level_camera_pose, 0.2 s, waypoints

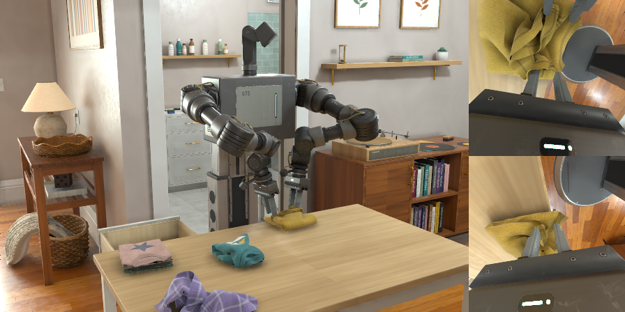R 135 605 1824, 23 97 1, -46 10 88, 28. L 228 605 1873, -14 97 -18, -46 10 88, 29. Base. Camera 1445, 0 21 98, 100 1 0
R534651706523597501454510588028 L557651718486597482454510588029 B500500500

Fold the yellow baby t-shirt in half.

R532651709521598506454504589028 L556651721483598487454504589029
